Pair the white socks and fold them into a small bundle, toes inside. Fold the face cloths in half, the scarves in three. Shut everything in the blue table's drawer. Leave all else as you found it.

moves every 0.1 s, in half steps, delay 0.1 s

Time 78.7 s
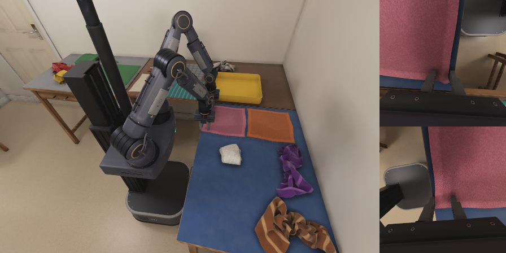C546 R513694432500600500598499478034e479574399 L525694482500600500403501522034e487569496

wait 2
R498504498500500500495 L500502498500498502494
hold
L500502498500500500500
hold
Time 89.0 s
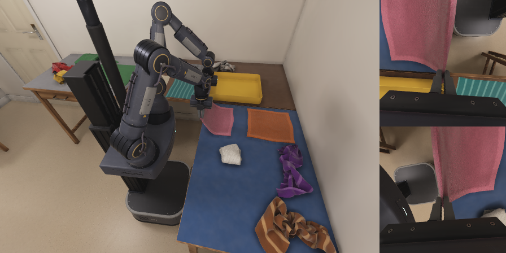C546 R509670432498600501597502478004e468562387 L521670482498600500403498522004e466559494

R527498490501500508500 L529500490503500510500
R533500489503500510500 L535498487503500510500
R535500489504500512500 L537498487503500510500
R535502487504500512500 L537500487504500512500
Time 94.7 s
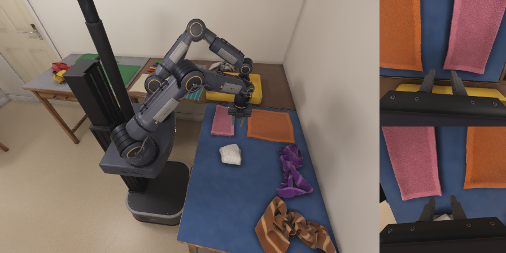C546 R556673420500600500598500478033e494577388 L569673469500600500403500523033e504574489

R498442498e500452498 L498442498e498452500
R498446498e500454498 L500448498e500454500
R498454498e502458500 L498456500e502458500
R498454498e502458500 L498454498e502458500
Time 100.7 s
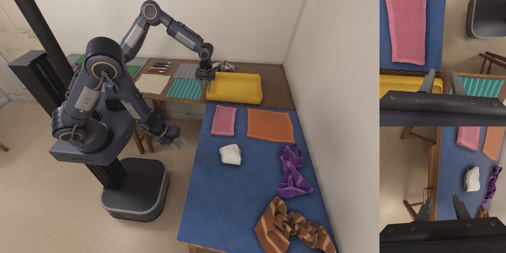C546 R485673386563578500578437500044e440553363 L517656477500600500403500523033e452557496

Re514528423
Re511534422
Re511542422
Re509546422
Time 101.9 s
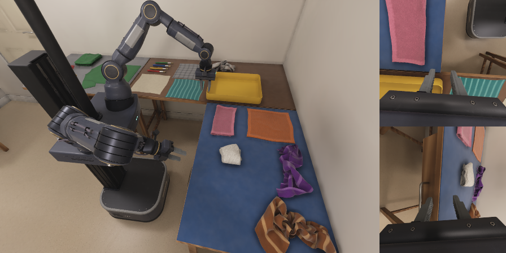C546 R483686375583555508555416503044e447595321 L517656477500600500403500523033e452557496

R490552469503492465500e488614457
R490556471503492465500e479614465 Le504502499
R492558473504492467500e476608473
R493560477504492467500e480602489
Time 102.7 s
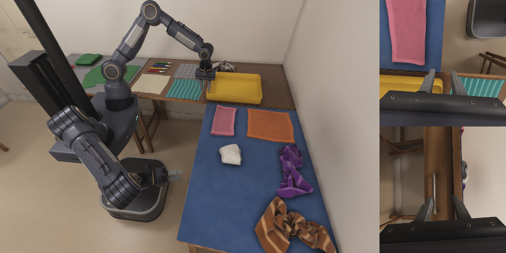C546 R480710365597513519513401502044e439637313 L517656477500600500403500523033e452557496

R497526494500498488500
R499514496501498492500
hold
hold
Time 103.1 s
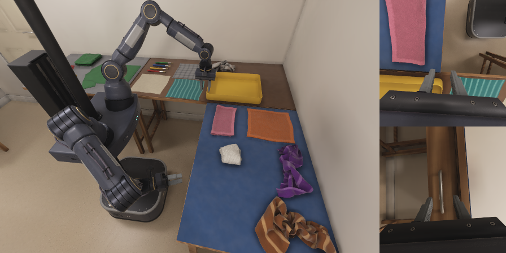C546 R480714364598506521506400501044e437643314 L517656477500600500403500523033e452557496

hold
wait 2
R498498502
hold
hold
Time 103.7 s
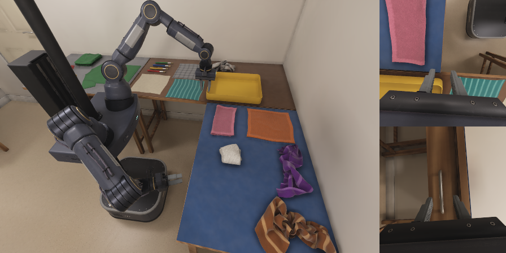C546 R480714364598507521507400501044e437643314 L517656477500600500403500523033e452557496

hold
R508500503
R519502505500500500497
R532504510
R540504513
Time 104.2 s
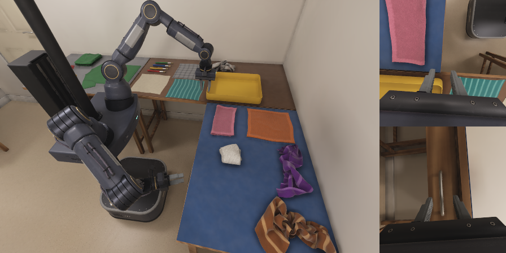C546 R484714365598507521506400501044e439643316 L517656477500600500403500523033e452557496

R544506512
R544506510
R538504511
R529502508
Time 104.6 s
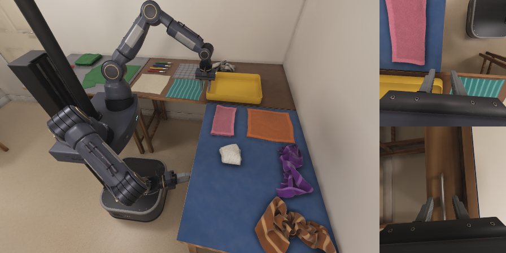C546 R493716367598507521507400501041e442643319 L517656477500600500403500523033e452557496

R523502507
R517502504
R506500501498500502500
hold
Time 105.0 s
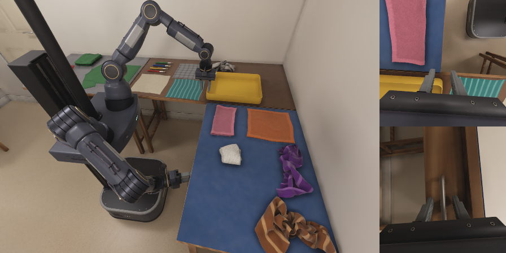C546 R497716368598507521507400502041e443642321 L517656477500600500403500523033e452557496

R500498500
hold
R498498500500500500460
hold
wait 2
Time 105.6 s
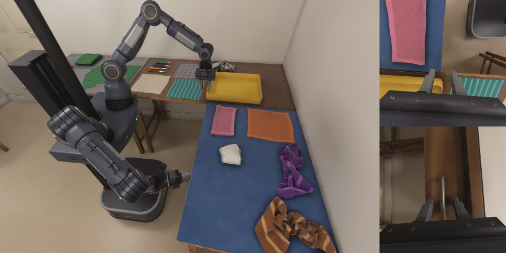C546 R497716368598508521508400502038e443642321 L517656477500600500403500523033e452557496

hold
hold
hold
hold
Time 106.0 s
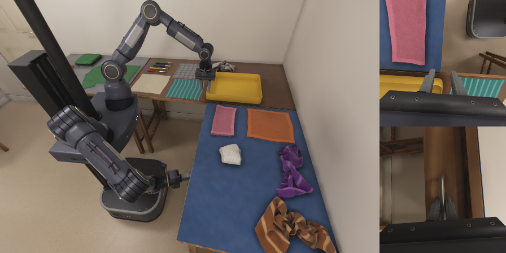C546 R497716368598507521507400501010e443642321 L517656477500600500403500523033e452557496

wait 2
R496500501
R494500501
R490500503
R484500504498500500500
R477500505
R467502509
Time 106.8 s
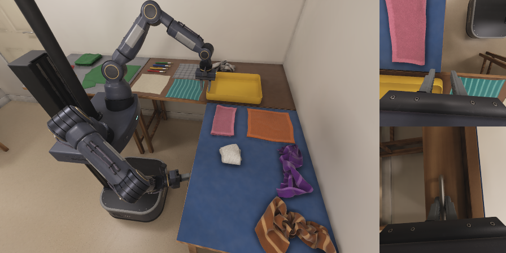C546 R496716368598507520507400500010e443643321 L517657477500600500403500523033e452557496

R463502509
R459502510
R457502510
R453502511
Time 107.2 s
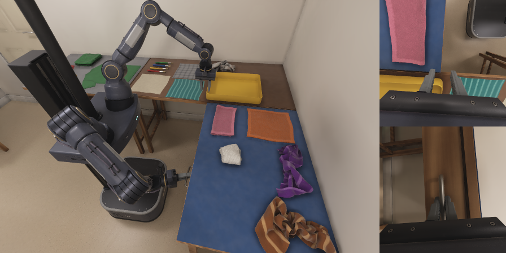C546 R491716369598507520507400500010e441644320 L517656477500600500403500523033e452557496

R449502511
R443502514
R443502514
R443502514
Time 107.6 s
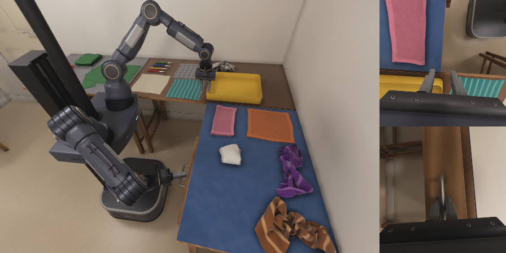C546 R483716371598507520507400500010e440647320 L517656477500600500403500523033e452557496

R441502514
R441502514
R441502514
R443502514
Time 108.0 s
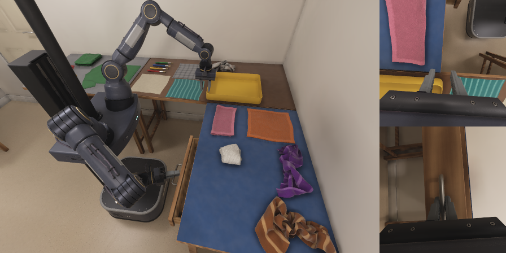C546 R474716373598506520507400500010e437650319 L517656477500600500403500523033e452557496

R443502514
R443502514
R441502514
R441502514
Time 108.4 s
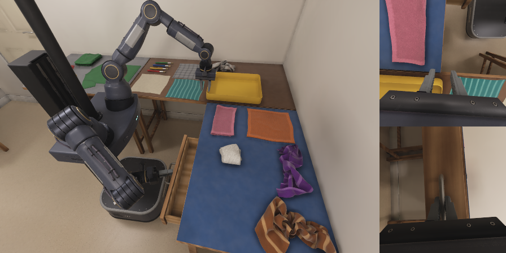C546 R465716375598506520507400500010e435655320 L517656477500600500403500523033e452557496

R445502514
R451502511
R461502509
R467502509
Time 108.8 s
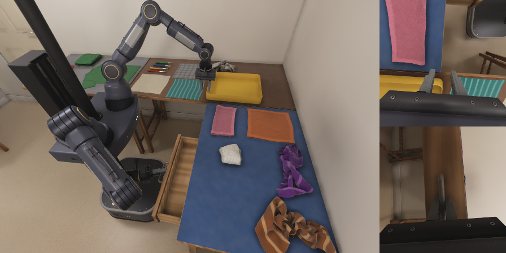C546 R456716377598507520507400500010e432658321 L517656477500600500403500523033e452557496

R475502508
hold
R486502504
hold
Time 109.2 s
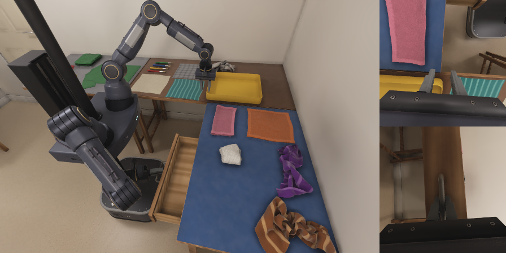C546 R454716377598506520507400500010e432659321 L517656477500600500403500523033e452557496

hold
R486502504
R480502505
R477502505
R475502506
R477502505
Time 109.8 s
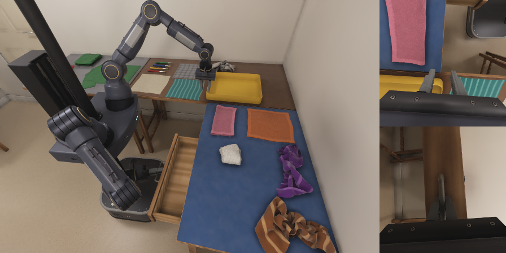C546 R452716378598506520507400500010e431660321 L517656477500600500403500523033e452557496

R477502505
R477502505
R475502506
R475502506
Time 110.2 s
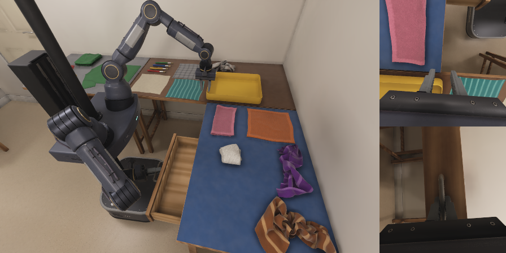C546 R450716378598506520507400500010e430661321 L517656477500600500403500523033e452557496

R477502505
R477502505
R477502505
R477502505
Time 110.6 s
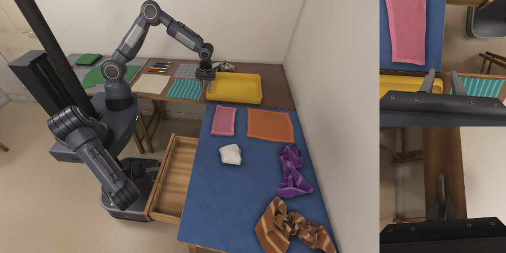C546 R448716379598506520507400500010e429663322 L517656477500600500403500523033e452557496

R477502505
R475502506498500500500
R475502506
R477502505
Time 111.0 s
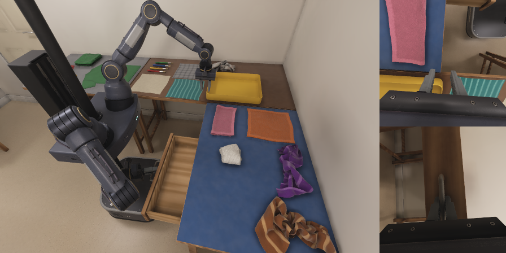C546 R445716379598506520506400500010e428665322 L517656477500600500403500523033e452557496

R477502505498498502500
R477502505
R477502505
R477502505
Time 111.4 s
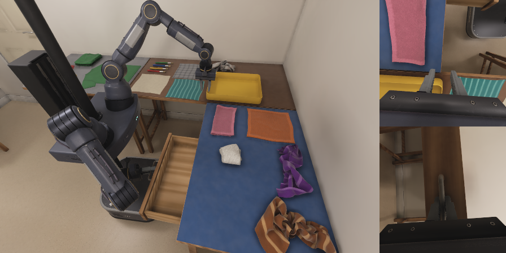C546 R443716380598506520506400500010e427666323 L517656477500600500403500523033e452557496

R477502505
R477502505
R477502505
R477502505
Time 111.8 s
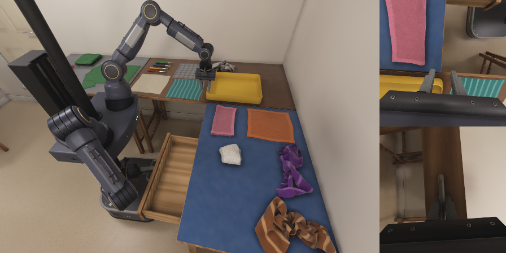C546 R440716380598506520506400500010e426667323 L517656477500600500403500523033e452557496

R477502505
R477502505
R477502505
R477502505
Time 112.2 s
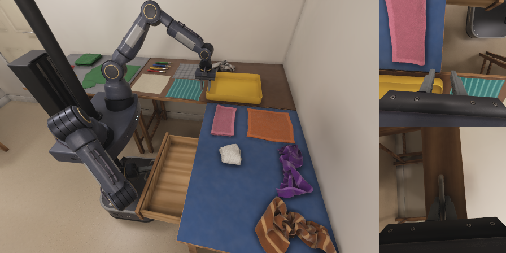C546 R438716381598506520506400500010e425668324 L517656477500600500403500523033e452557496

R477502505
R477502505
R477502505
R477502505
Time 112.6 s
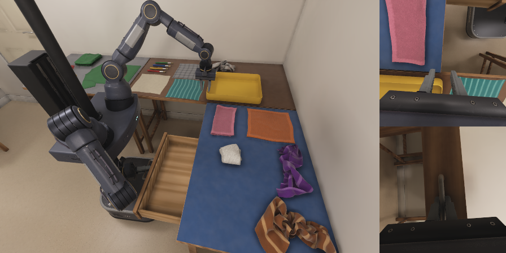C546 R435716381598506520506400500010e424670324 L517656477500600500403500523033e452557496

R476500503
R478500503
hold
hold
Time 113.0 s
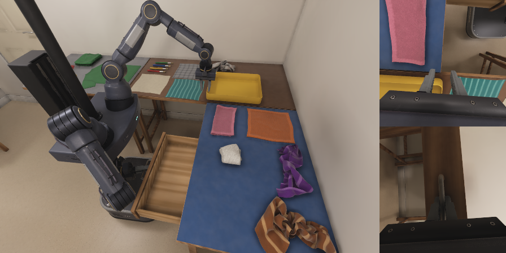C546 R433716382598506520506400500010e422671324 L517656477500600500403500523033e452557496

hold
Re491500491
B498500500
B495500500
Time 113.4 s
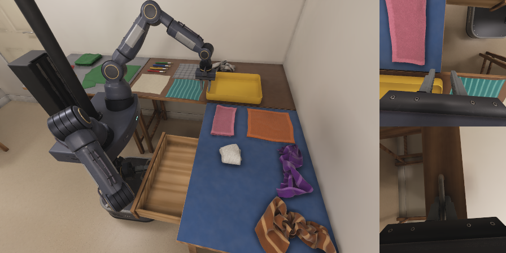C546 R433716382598506520506400500010e421671323 L517656477500600500403500523033e452557496

B492501500
B490501500
B488501500
B486501500
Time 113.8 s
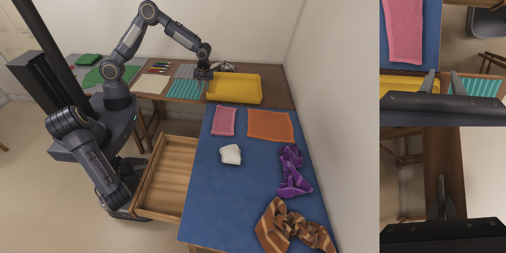C546 R429716383598506520506400500010e417671324 L513656478500600500403500523033e448557497

B485501500
B485501500
B484501500
B485501500
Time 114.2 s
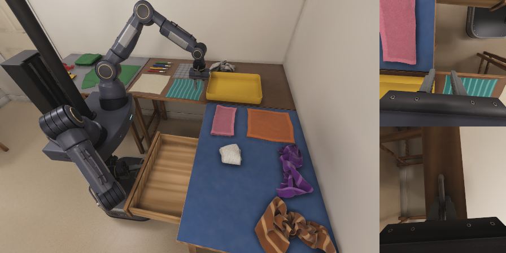C546 R423716384598506520506400500010e411671325 L507656479500600500403500523033e442557499

B485501500
B488501500
B490501500
B492500500
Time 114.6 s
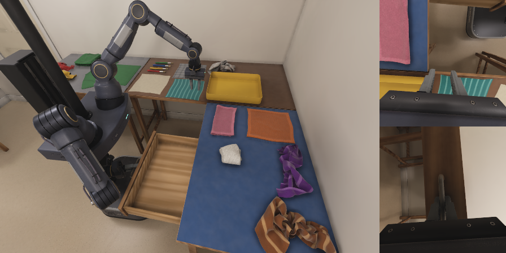C546 R418716385598506520506400500010e406670326 L501656480500600500403500523033e437557500

B494500500
B497500500
hold
hold
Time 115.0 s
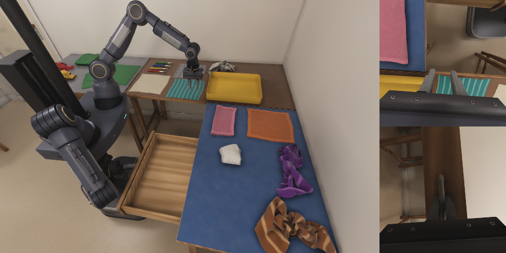C546 R416716386598506520506400500010e404671327 L500656480500600500403500523033e435557500

R498500500500500500500
hold
hold
hold
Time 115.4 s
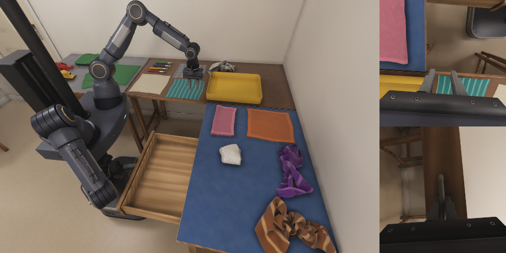C546 R416716386598506520506400499010e404671326 L500656480500600500403500523033e435557500

R498500500500500500500
hold
hold
hold
R500500500500500500526
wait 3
R498498500
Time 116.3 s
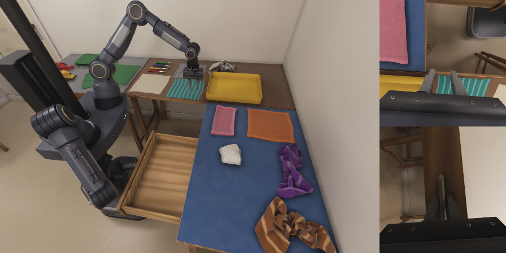C546 R416716386598506520506400499033e404671326 L500656480500600500403500523033e435557500

hold
hold
hold
R486500500498496500500e486500488
R469500498496492501503e470500474
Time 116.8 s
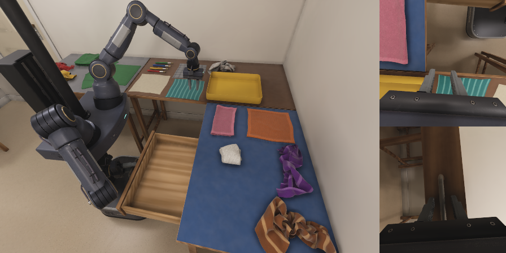C546 R416716386598506520506400499036e403671326 L500656480500600500403500523033e435557500

R454498490496488501500e456494462
R449498481496484501500e449484451
R459492451498492500500e434464430
R471484421498502500500e417446415
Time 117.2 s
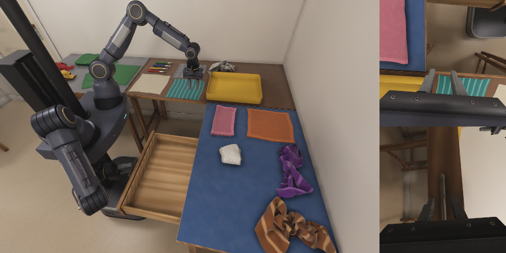C546 R407716383595508529507400503038e392667315 L500656480500600500403500523033e435557500

R479474406500508498500e409430414
R483466407500508498500e408418422
R486452411500510500500e408406430
R487440423501508504500e430400443
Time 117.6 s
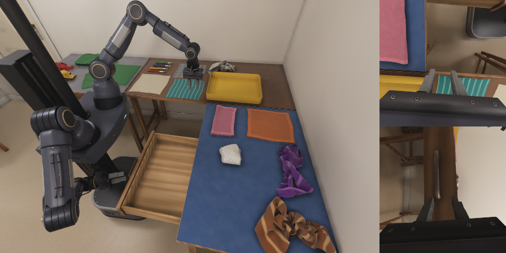C546 R403710364597507524507400503039e373651299 L500656480500600500403500523033e435557500

R494424444499506506500e472400457
R503414465497502508500
R513406478497500510500
R518410485498500512500
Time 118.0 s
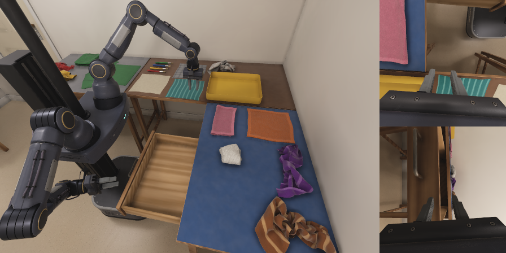C546 R402694353597513520513401503039e372628291 L500656480500600500403500523033e435557500

R531426490497508519500
R545442492497514525500
R564454495498518531500
R576462497498518531500e578400525
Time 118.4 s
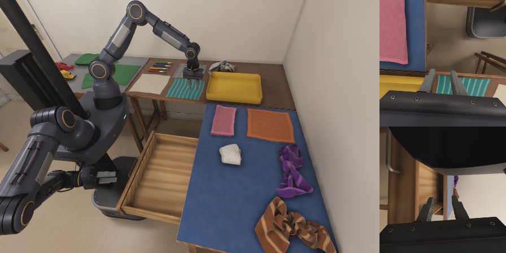C546 R410679350595529513528404504039e380607291 L500656480500600500403500523033e435557500

R585468498496518531500
R587474498496518531500
R583480499498518531500
R575484500500522530503
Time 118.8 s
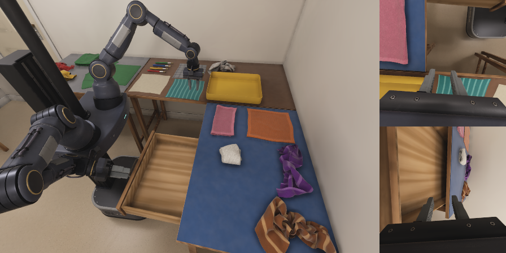C546 R429673350587550501550413501039e398583303 L500656480500600500403500523033e435557500

R569484501502528526500
R563486501505534520505
R559488502506536515500
R557490504508536515507
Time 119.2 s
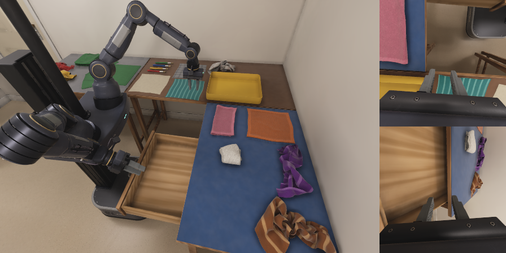C546 R443670351576564487562423487043e408565320 L500656480500600500403500523033e435557500

R555492506508536515500
R555492506506536515503e516466554
R552492509506536515500
R550492509508536515500
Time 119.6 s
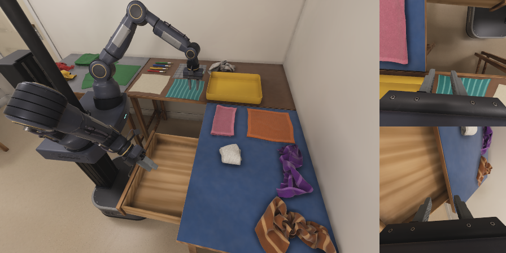C546 R456669352564572473564431467049e412558332 L500656480500600500403500523033e435557500

R548494510508536515500
R546496510508534515505
R544498510508534515500
R542498510508534515500
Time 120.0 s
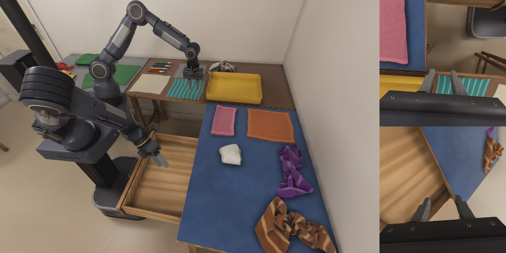C546 R467668355547580463560440448054e416556341 L500656480500600500403500523033e435557500

R538500511510534515500
R538502513516532512500
R538502513521528509500
R538502513525526507503
